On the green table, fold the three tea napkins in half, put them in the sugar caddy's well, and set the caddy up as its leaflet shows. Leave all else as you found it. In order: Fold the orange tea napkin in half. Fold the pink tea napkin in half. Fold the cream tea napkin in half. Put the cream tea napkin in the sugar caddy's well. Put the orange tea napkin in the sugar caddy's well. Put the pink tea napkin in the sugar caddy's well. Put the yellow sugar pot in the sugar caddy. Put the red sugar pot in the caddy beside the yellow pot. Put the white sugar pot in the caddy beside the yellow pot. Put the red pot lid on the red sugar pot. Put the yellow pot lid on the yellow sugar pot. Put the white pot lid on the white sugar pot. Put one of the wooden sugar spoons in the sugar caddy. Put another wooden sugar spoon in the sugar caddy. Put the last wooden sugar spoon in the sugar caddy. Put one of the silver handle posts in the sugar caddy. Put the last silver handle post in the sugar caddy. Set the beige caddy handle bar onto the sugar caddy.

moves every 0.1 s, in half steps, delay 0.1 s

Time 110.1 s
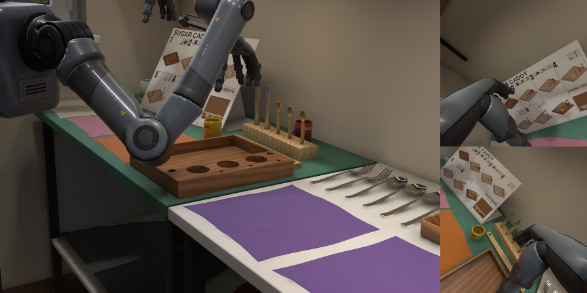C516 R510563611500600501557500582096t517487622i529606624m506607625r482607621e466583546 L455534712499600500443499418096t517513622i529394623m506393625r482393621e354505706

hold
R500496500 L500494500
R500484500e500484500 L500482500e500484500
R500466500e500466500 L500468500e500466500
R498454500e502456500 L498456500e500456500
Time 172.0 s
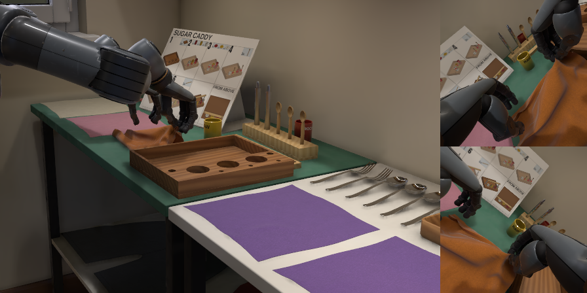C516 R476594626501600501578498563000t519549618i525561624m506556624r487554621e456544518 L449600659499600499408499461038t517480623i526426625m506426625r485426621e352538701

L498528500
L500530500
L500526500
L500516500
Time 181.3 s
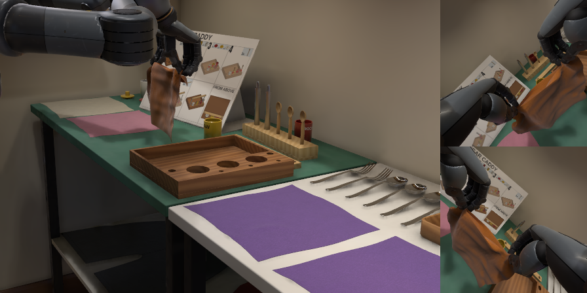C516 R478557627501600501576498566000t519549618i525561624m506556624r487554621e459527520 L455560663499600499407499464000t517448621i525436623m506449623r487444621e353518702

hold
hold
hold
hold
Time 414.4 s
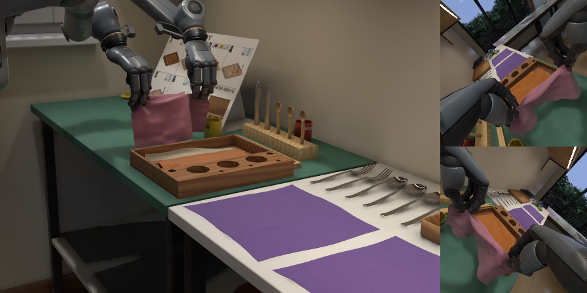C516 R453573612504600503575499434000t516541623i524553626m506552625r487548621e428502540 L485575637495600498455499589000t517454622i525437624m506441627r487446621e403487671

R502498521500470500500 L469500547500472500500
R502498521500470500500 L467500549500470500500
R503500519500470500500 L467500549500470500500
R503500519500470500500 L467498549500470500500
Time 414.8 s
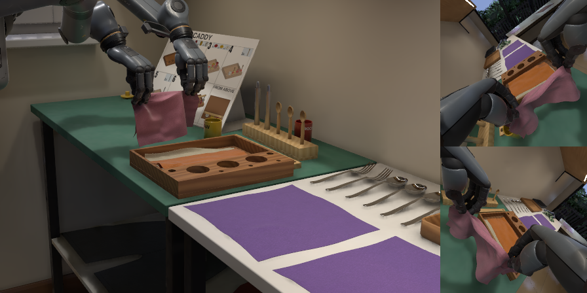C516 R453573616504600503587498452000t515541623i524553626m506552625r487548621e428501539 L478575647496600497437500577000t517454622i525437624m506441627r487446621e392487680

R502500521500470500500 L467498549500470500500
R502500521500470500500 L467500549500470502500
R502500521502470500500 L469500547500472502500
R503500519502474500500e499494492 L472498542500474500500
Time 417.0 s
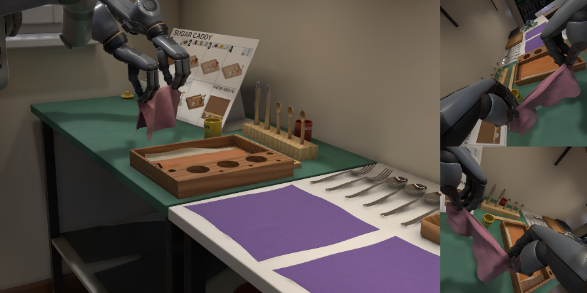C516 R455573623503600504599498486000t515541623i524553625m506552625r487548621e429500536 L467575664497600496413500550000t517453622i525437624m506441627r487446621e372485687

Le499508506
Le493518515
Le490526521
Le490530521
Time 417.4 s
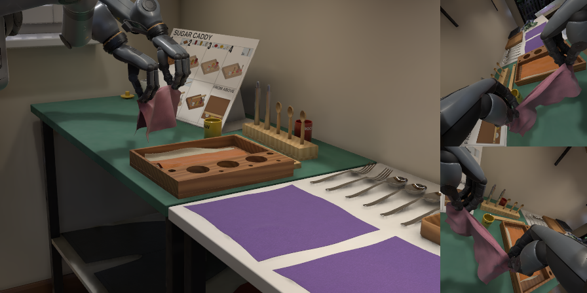C516 R455573623503600504599498486000t515541623i524553625m506552625r487548621e429500536 L467575664497600496414500550000t517453622i525437624m506441627r487446621e371486688

Le490528519
Le493526515
Le494522513
Le494520511
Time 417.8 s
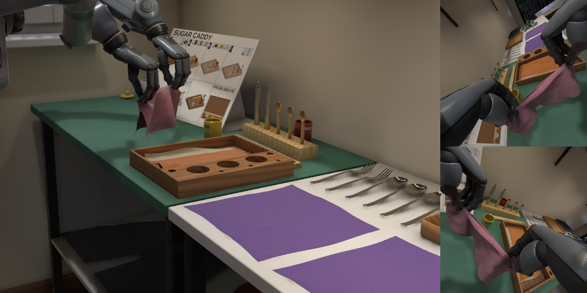C516 R455573623503600504599498486000t515541623i524553625m506552625r487548621e429500536 L467575664497600496414500550000t517453622i525437624m506441627r487446621e369492692

Le496518509
hold
hold
hold
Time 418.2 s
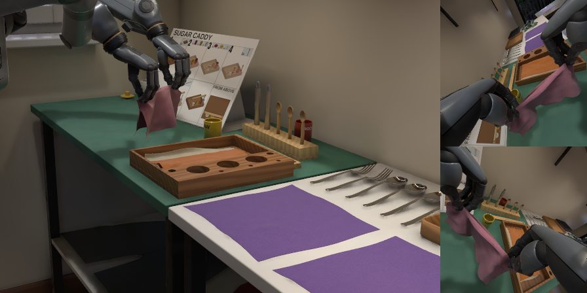C516 R455573623503600504599498486000t515541623i524553625m506552625r487548621e429500536 L467575664497600496414499550000t517453622i525437624m506441627r487446621e368496694

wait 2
R498500498500504500500 L503500496500502500500
R497502495500508500500 L508500489500508500500
R493504493502516500500 L514504480500516500500
R492506490502522500500 L520506471500522502500
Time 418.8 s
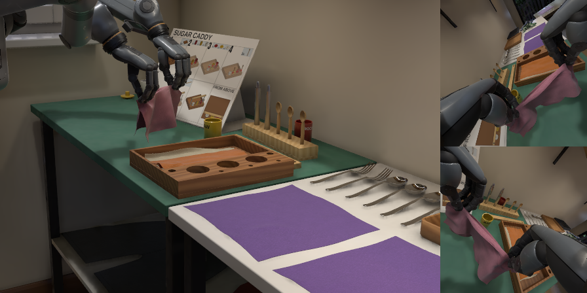C516 R454573623503600504598498483000t515541623i524553625m506552625r487548621e429501537 L468575662497600496415499553000t517454622i525437624m506441627r487446621e369497694

R492506488500524500500 L523506466500526502500
R492506488500526502500 L523504464502526500500
R490504488500528502500 L523504462502526500500e542548506
R488504488500528500500 L523504462500528500500e547546500
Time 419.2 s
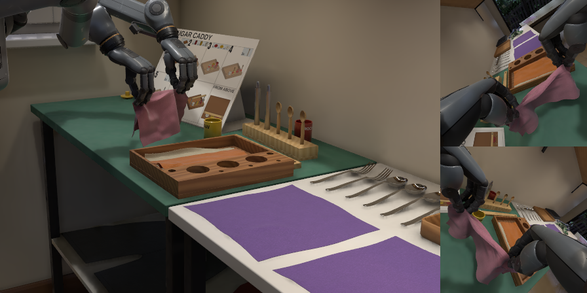C516 R453575620503600505594499465000t515541623i524553626m506552625r487548621e429502539 L472577656495600497426499567000t517454622i525437624m506441627r487446621e377508697

R490506488500528500500 L525506462500528500500e547542497
R492506488500528500500 L523508464502528500500e546544494
R492508488500526500500 L523506464502528500500e551544489
R492510488500524502500 L523508466500526500500e547540486
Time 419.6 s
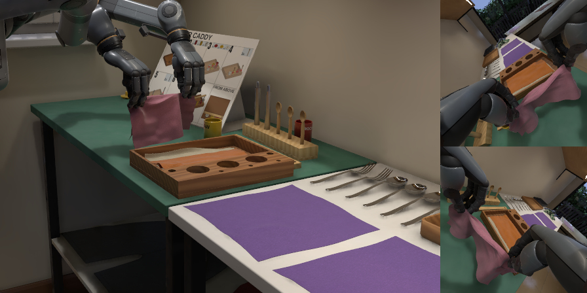C516 R450576618503600504584500446000t515541623i524553626m506552625r487548621e428504542 L478578647495600499442498581000t517453622i525438624m506441627r487446621e387518697

R496516487500522502500 L523514466500522500500e545534486
R500522488502520500500 L520522469502518500500e542530483
R504524489502516500500 L520524471502516500500e536528482
R504528489500514502500 L518528471502514500500m500518491e538526481
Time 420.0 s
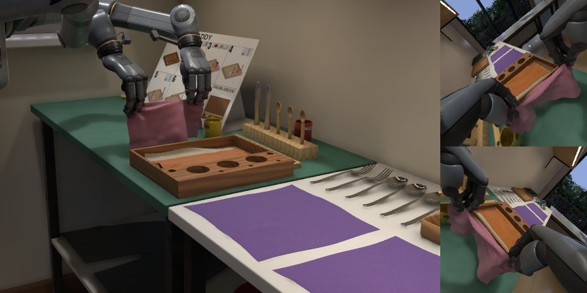C516 R450579615503600505574501433000t515541623i524553626m506552625r487548621e428506543 L483581640494600500456497590000t517453622i525438624m506441627r487446621e397526694

R508526487500512502500 L520526469502510500500
R513522482502510500500 L522522471502508500500
R519516475504506501500 L524514470502506500500
R522512467502502502500 L525510466
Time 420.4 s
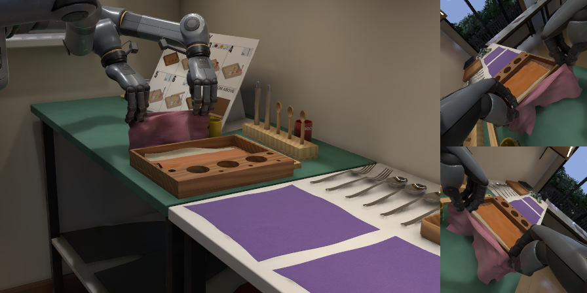C516 R452585613502600505567502426000t515542623i524553626m506552625r487548621e429509542 L487587634493600502465496593000t517453622i525438624m506441627r487446621e405531689

R525508464502500502500 L527508464502500500500
R525508466502500502500e508496469 L527508466504500501500
R527508466502500502500e506492469 L527508466
R527508466504500503500 L527506466504500501500
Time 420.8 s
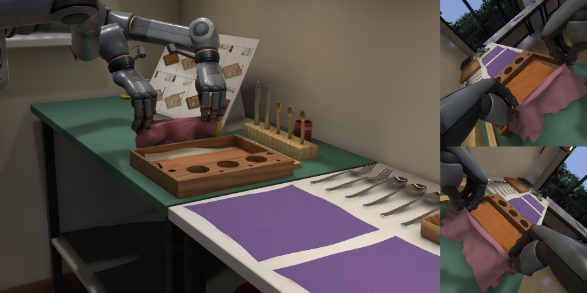C516 R457587605501600507567504426000t515542623i524553626m506552625r487548621e431510536 L492589627492600504466493594000t517453622i525438624m506441627r487446621e412533684

R527506466504500503500 L529506465
R527508466504500503500 L529506465504500501500
R529508467502500502500 L529506467504500501500
R529506467504500503500 L530506467504500499500
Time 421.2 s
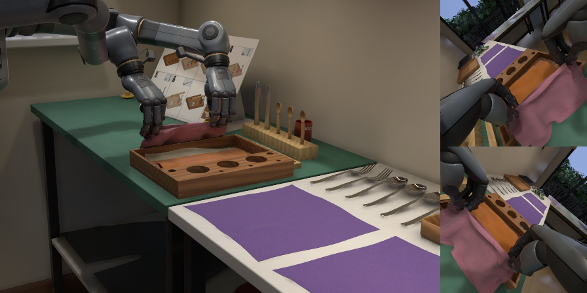C516 R463589598499600509567507426000t515542623i524553626m506552625r487548621e432509528 L499591619491599507466491594000t517453622i525438624m506441627r487446621e419535676

R527506466504500503500 L528508469504500501500
R527508466503500505500 L527506466504500501500
R525512466503500505500 L527510466506500501500
R523514466504500503500 L525514466506500501500
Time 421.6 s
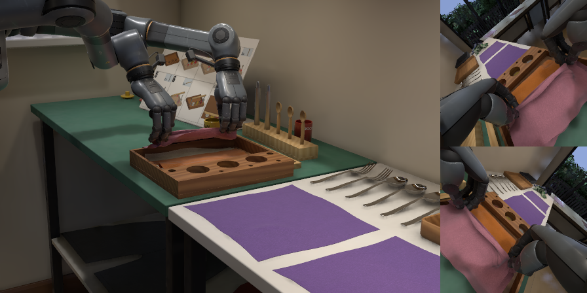C516 R469590591497599511567511426000t515542623i524553626m506552625r487548621e433510521 L505592612490599510466488593000t517453622i525438624m506441627r487446621e426536668

R520516467504500503500 L523514466506500501500
R518514469503500505500 L520512469506500501500
R513510476504502503500 L515510476
R509506485i498474487 L509506485
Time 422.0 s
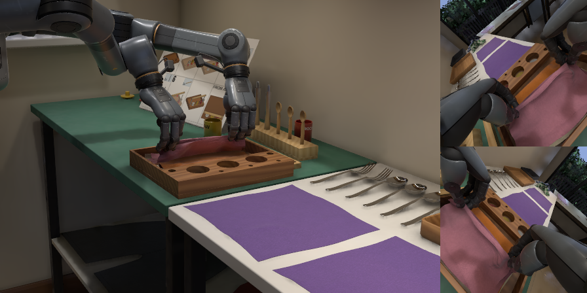C516 R474594584494599514566515427000t515542623i524553626m506552625r487548621e433512514 L510596605489598514466483593000t517453622i525438624m506441627r487446621e432536658

R503504494502500500500
hold
hold
L500500500502500500500
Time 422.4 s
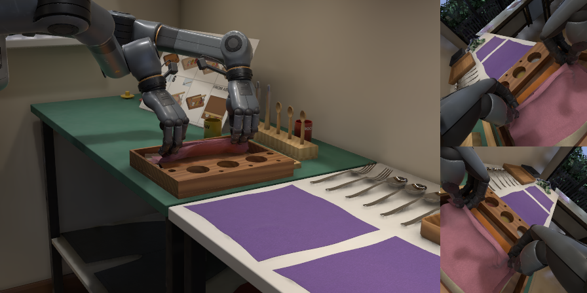C516 R475595582493599516566516427000t515542623i524553626m506552625r487548621e433512512 L511596603489598514466483593000t517453622i525438624m506441627r487446621e433537656

hold
hold
hold
hold
R500500498e500494502 L502500498
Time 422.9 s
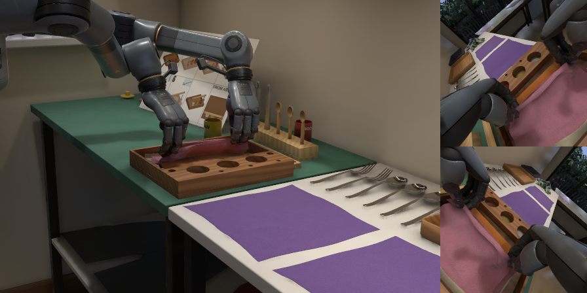C516 R475595582493599516566516427000t515542623i524553626m506552625r487548621e433512512 L511596603489598515466482592000t517453622i525438624m506441627r487446621e433536655

R501502496 L503504496
R503504494 L503506494
R503506492 L503508492
R503506492498500500500 L503506492
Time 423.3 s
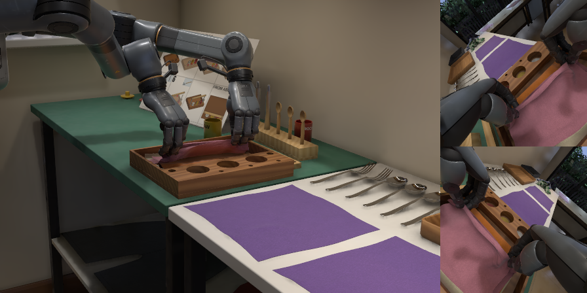C516 R476595582493599516566516427000t515542623i524553626m506552625r487548621e433512512 L511597603489598515466482592000t517453622i525438624m506441627r487446621e433537654

R503508492 L503506492
R503508492 L505508493
R503508492 L505508493
R501508494 L503508492
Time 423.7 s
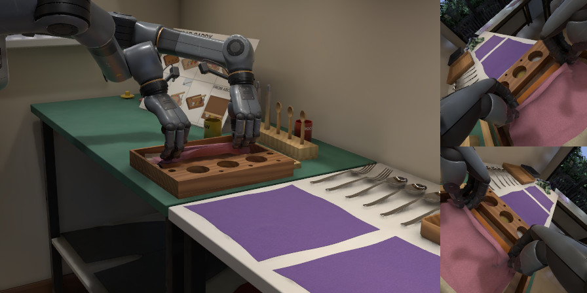C516 R477597580494599515566515426000t515542623i524553626m506552625r487548621e433513512 L512599601489598515466482592000t517453622i525438624m506441627r487446621e434537652

R501508494 L503508494
R503508494 L503508496
R503508494 L503508496
R501506496 L503508494
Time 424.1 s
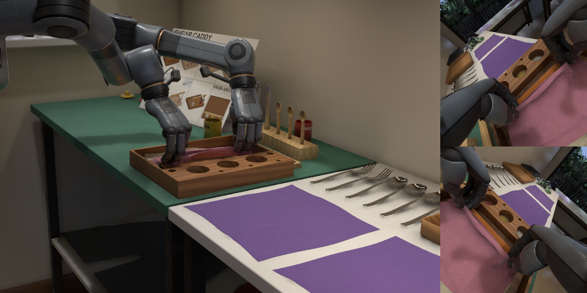C516 R477599579494599515566515426000t515542623i524553626m506552625r487548621e433513511 L513601600489598515466482592000t517453622i525438624m506441627r487446621e435538650

R501504496
hold
hold
hold
